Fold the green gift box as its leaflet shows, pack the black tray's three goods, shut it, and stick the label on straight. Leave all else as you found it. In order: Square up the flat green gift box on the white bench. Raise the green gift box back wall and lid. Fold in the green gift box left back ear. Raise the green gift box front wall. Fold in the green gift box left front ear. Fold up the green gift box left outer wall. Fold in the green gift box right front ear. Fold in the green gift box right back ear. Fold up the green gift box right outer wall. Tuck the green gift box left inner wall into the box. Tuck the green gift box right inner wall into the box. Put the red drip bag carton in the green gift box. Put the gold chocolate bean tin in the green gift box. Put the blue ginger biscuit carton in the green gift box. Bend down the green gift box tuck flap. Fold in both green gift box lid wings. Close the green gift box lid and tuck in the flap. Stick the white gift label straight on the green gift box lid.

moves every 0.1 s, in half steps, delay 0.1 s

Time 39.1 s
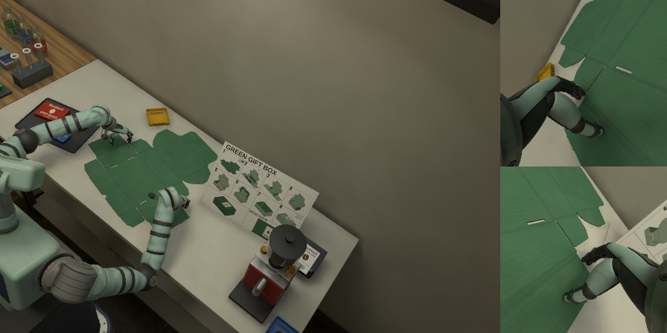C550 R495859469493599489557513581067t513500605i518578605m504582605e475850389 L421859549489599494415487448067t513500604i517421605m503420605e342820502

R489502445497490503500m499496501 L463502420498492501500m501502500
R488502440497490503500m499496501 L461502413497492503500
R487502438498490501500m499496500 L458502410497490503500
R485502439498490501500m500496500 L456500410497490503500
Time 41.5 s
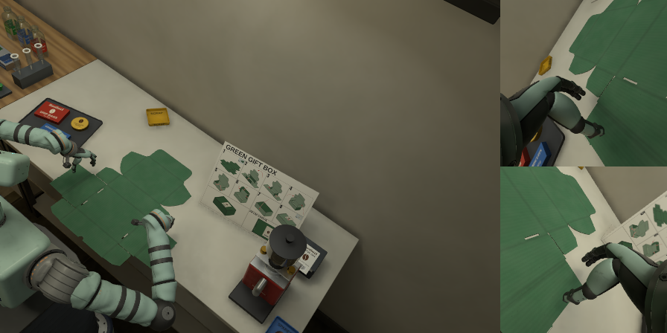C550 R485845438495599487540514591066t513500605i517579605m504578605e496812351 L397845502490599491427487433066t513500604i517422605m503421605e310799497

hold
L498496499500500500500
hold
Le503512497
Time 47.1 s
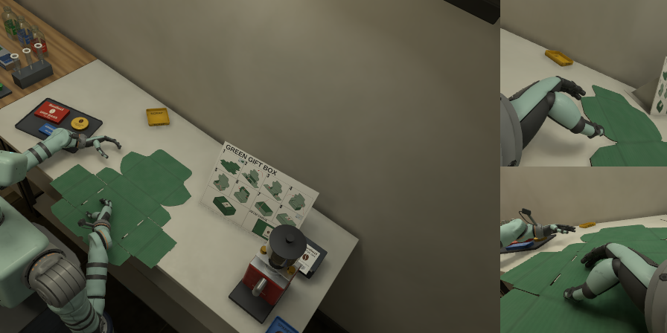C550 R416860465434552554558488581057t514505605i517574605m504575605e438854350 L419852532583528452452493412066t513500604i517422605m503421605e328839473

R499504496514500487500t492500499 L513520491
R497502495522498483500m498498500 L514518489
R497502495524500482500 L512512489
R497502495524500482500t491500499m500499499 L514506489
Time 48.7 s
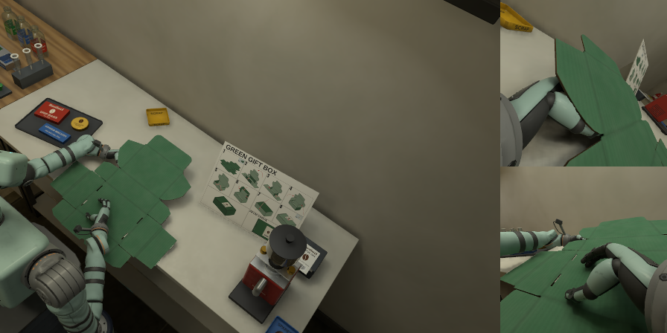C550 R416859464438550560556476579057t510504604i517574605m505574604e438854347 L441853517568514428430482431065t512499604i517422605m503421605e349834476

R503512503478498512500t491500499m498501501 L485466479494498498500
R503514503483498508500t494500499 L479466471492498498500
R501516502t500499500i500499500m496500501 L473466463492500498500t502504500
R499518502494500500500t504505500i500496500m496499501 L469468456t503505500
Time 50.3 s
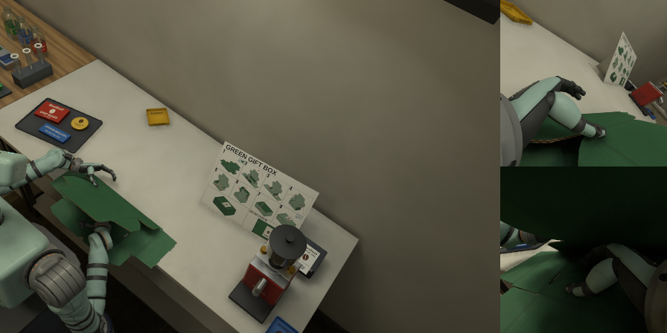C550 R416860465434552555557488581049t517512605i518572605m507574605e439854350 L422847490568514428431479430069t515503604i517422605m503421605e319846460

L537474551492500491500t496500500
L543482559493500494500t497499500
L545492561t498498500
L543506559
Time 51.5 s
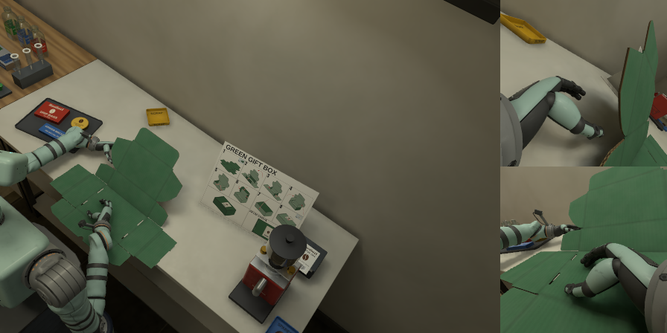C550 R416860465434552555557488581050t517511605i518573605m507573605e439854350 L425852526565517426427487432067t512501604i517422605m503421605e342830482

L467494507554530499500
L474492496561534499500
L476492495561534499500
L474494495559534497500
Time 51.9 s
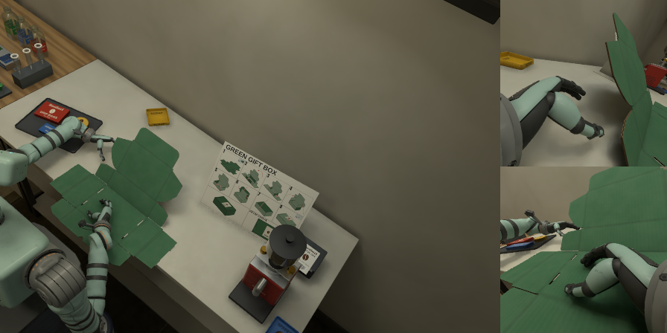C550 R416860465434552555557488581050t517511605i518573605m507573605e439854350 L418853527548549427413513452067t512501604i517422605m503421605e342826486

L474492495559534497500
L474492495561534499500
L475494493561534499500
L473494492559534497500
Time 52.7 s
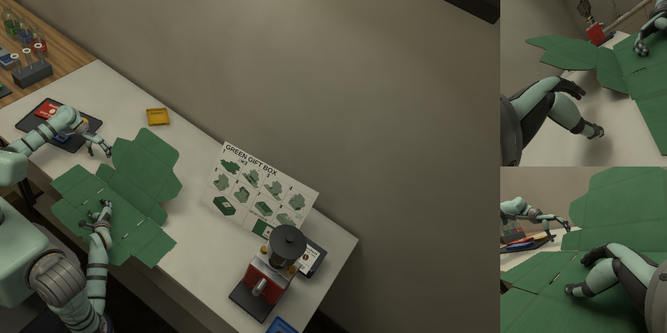C550 R416860465434552555557488581050t517511605i518573605m507573605e439854350 L406853526525595479407529524067t512501604i517422605m503421605e332827485

L485498494530518498500
L492496498515510500500
L498496499
L500498500500500500500
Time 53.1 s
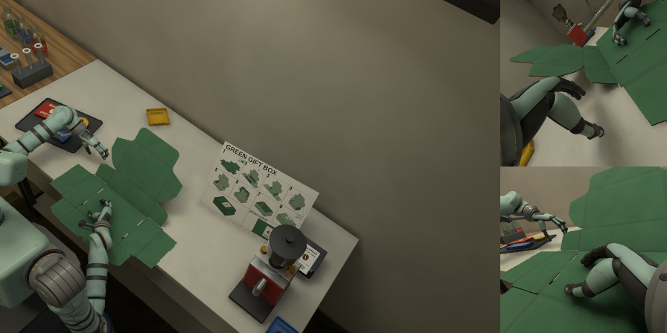C550 R416860465434552555557488581050t517511605i518573605m507573605e439854350 L404853526524597490410526535067t512501604i517422605m503421605e330828485

hold
L503498497500502500500
L512502493501510502500
L524506488504520507500
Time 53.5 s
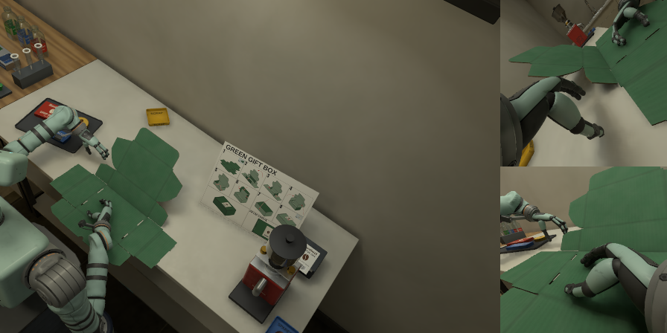C550 R416860465434552555557488581050t517511605i518573605m507573605e439854350 L405853525523597490411525539067t512501604i517422605m503421605e332828485

L533508487503526509500
L530506482504526507500
L500504465503516505500
L468502445501506502500
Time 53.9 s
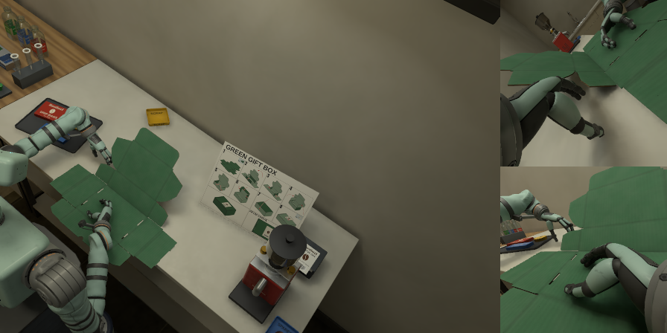C550 R416860465434552555557488581050t517510605i518573605m507573605e438854350 L409855520516598489418519554067t512501604i517422605m503421605e337826487

L456502431e438542463
L457500425i501500500
L475496428
L499492433
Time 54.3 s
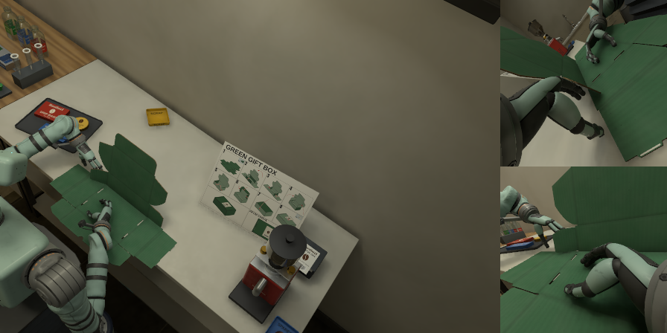C550 R416860465434552555558488581051t517510605i518573605m507574605e439854350 L401855505515598490418518554067t512501604i517422605m503421605e324833479

L522488440i501499500
L539486447
L553488461e537510494
L561492478m501498500e553506497
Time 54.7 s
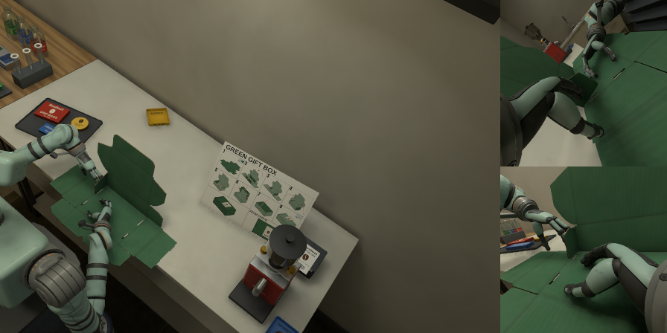C550 R416860465434552555558488581051t517510605i518573605m507573605e439854350 L409853494515598490418519554066t512501604i518421605m503423605e327836476

L562500493
L557504504m501498500
L541506510m500497500
L524504511
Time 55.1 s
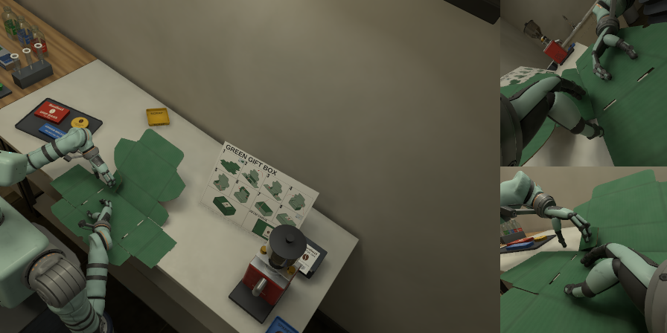C550 R416860465434552555557488581051t517510605i518573605m507573605e438854350 L421855494515598489418519554067t512500604i518421605m504422605e338835477

hold
L492496498
L465490490m499499500
R498506499 L439488486
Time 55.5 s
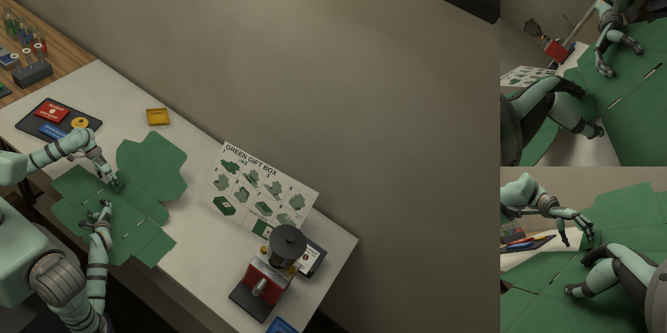C550 R416860465434552555557488581051t517510605i518573605m507573605e438854350 L419854494515598489418519554068t512500604i518421605m504420605e336835477

R498494499 L426496505
R500482500 L425502522
R500482500m498500500 L453502519m500501500
Rt499498500i500501500 L484500506e493502496
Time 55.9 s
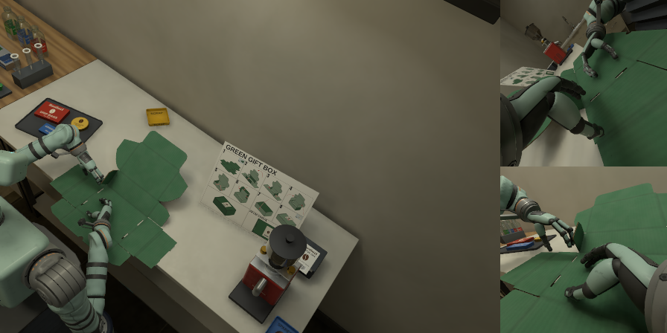C550 R416858465434553554557489581055t513506605i518573605m504574606e438854350 L405854497516598489418519554068t512501604i518421605m503420605e324835477

hold
hold
hold
hold
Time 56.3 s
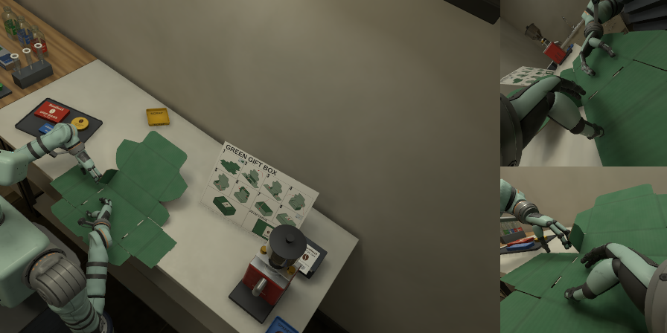C550 R416858465434553554557489581056t513505605i518574605m503574605e438854350 L405854497515598489418519554067t512501604i518421605m503421605e324836476

R500500500
hold
hold
R501498496
hold
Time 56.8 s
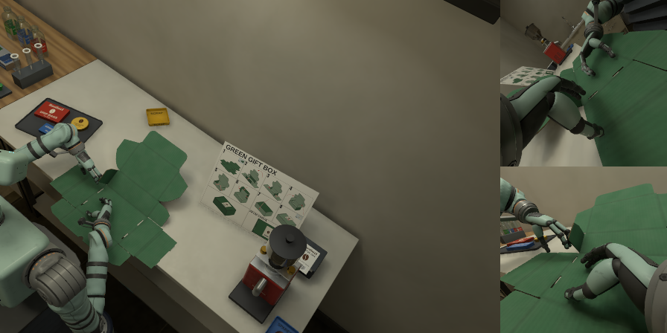C550 R416858465434553554557489581056t513505605i518574605m503574605e438854350 L405854497515598489418519554067t512501604i518421605m503421605e324836476

hold
R513478500500490492500t500494500i500506500m500506500 L464492473498500493500
R524462503501478482500t500488500i500512500m500512500 L431488444492498485500
R526468504502464471500t500485499m500515500 L422490419486492475500e411540413
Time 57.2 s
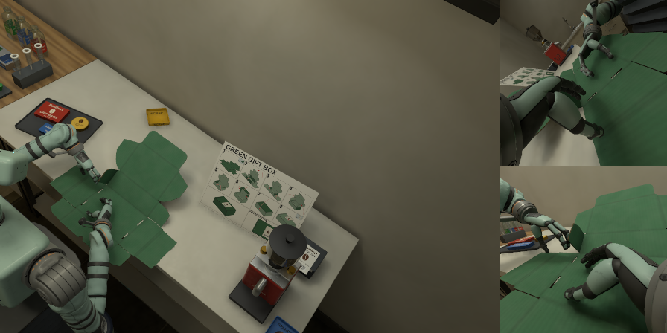C550 R417857465434554552555487583058t513504605i518575605m503575605e442854351 L402854495517598489418521554067t512500604i518421605m503421605e321837475

R526482504503452461500i500509498 L430494398481488465500e419552370
R530488505502448457500 L442498385476484455500e437552333
R532488503502446457500 L455500378474480448500e458542302
R530490503502446457500 L460502375474478446500e478522283
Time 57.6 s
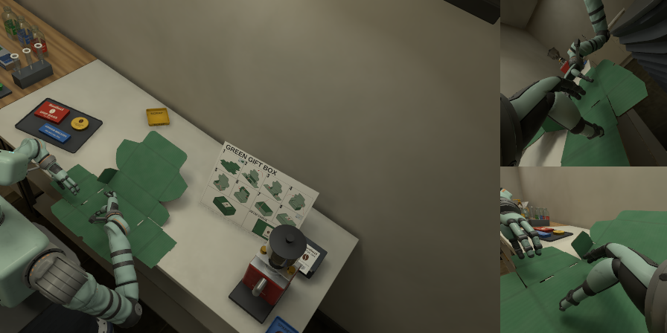C550 R424853466439574529514475596081t513490603i518586605m503589606e478836365 L387852471547585478425552540067t512501604i518421605m503421605e301849436

R530490505503446455500 L468506376476474447500e491490285
R528488504503446455500 L502524388480464448500e508468302
R526488504502446457500 L538542405485456452500e533458332
R524492503502446457500 L568552432490452462500e551468384
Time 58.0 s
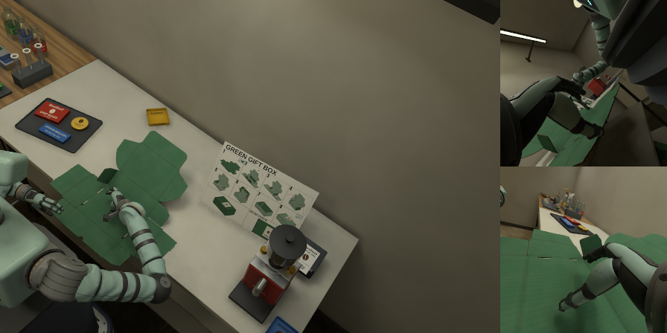C550 R431852466460591510466476591081t513489603i518586605m503590605e492816378 L386856446581556483446583513067t512501604i518421605m503421605e304844393

R524492503503446455500 L585550458495456474500e554484437
R524496505502448457500 L578532492500474487500e533508493
R521504508501452461500 L558510515e511522533
R513530512500468473500 L529500515500500500500e499516531
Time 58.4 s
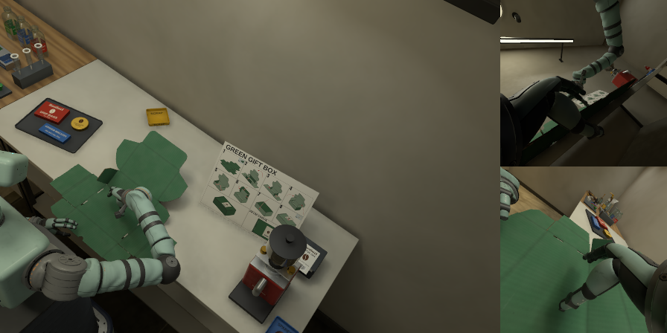C550 R438851467489599501428491569081t513489603i518586605m503590605e494806389 L403864440591540504460591498067t512501604i518421605m503421605e312844389

R508550515500484485500 Le496504513
R505548512 L498496499
R502536507 L499492498501500502500
R501520502 L499474498501500504500e480498505
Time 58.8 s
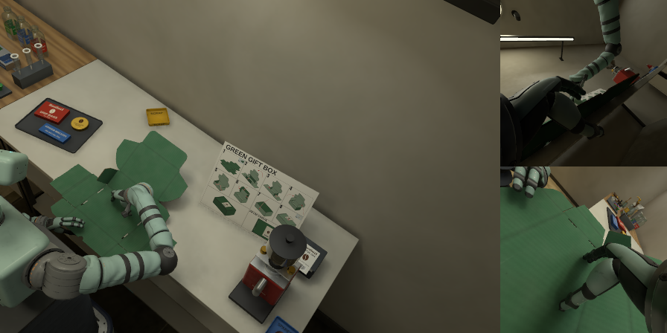C550 R440860470498600501420498560081t513489603i518586605m504589605e490810392 L405864442591541504459591498067t512501604i518421605m503421605e311844390

R502518501 L499454498500500506500e458496515
Ri500504499 L505436506499502512500e441498539
L511424512497504516500e433506578
Ri500504498 L522422523499514516500t500499501e449518623
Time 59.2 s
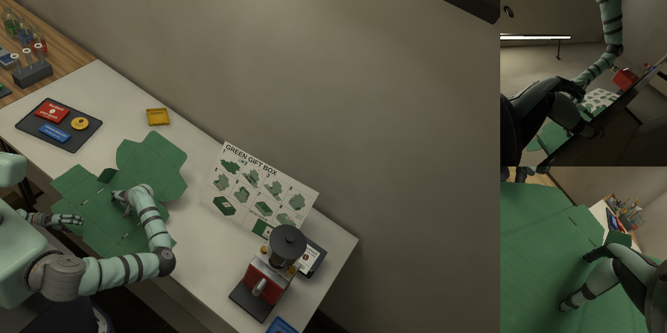C550 R440860470498600502420497560081t513489603i518588605m504589604e490810392 L406853441588548503452588498068t513502604i518421605m503421605e299844400

Rt500502501i500501500 L531428536500524515500t499498501e484526654
Rm499501502 L542442550502528515500t498496501e518524664
L548462556502530515500t497494501
Rm499502502 L550480558502520515500
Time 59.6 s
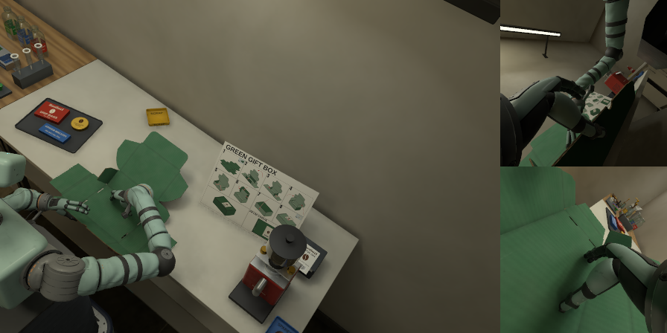C550 R440860470498600502420497560081t513489603i518590604m504589604e490810392 L412840448581558488443581508070t515504604i518421605m503421605e301849433

Rt500502500m498502502 L546496557502508513500t496493501
L538508549503500509500t495492501
L532516541504496507500t494491500
Rt500502500 L524518532502496507500t493492500e528506510
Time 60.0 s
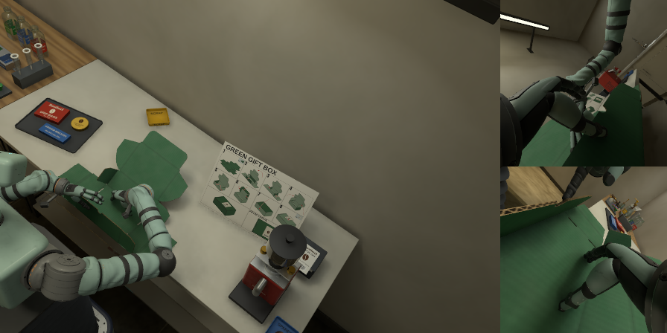C550 R440860470498600503420496560081t513489603i518590604m504589605e490810391 L420840457575565484437576513069t516503605i518421605m503421605e308849446

Rm498502501 L518518524500496506500t492494500
Rt500503500 L510512515
Rt500504501 Lt494498499
L493494494501502496500t493499499
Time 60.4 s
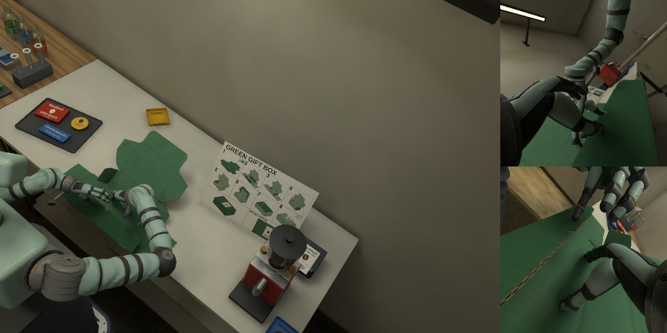C550 R440860470498600503420497560081t513489602i518590604m504590605e490810391 L423843462572568487433573511062t514496605i518421605m503421605e312849448

Rt500506502m498501501 L483482480500504492500t493501499
Rt500507502 L469480464499508489500t495502499
L455484453497508489500t496503500
L438502457498496487500t498504500e437494417
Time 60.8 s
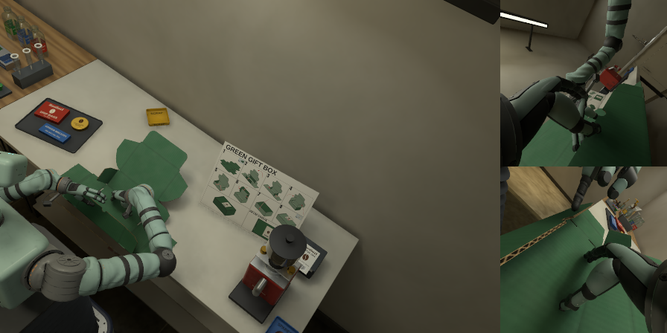C550 R440860470498600502420497560081t513490603i518590604m504590605e490810391 L419839456575564484438577513062t509495604i518421605m503421605e305848443

Rt500506501m497501501 L420520466497484489500t499504500e424486384
L408532487500494500500t501503500e415468427
Rt500504500 L402540509503512511500t504502500
L400544523505524518500
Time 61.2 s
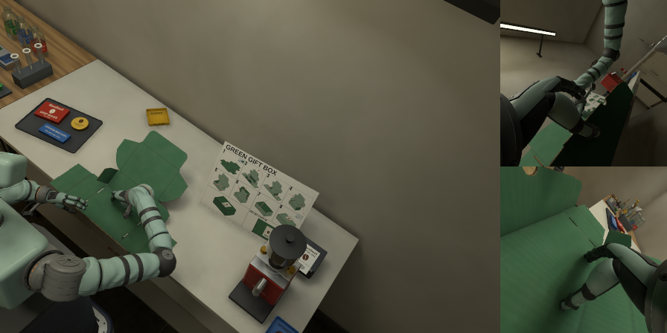C550 R440860470498600502420497560081t512491603i518590604m503591605e490810392 L401844450578561487440579511066t508500604i518421605m503421605e287842430

Rm498499500 L400544529506528521500t503500500
Rt500504501 L399540531508528523500t502500500
Rt500504501 L406536531512528524500
L435524529529522527500
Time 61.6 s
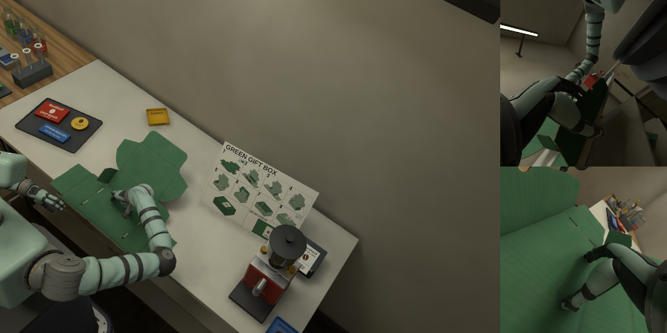C550 R440860470498600502420497560081t513490602i518590604m504590605e490810392 L381852454566572478432569526067t512500604i518421605m503421605e276832436

L469512528548514529500
Rm497500502 L490502526555508527500
L500498523554504522500e495480526
L501498519543502517500e502492515
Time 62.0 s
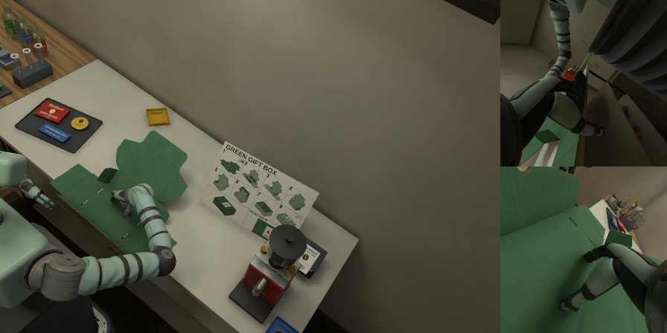C550 R440860470498600502420497560081t513490602i518590604m503590605e490810392 L372856461545589501425538554067t513500604i518421605m503421605e270822446

L502498515531502513500
L502498509517502507500
hold
hold
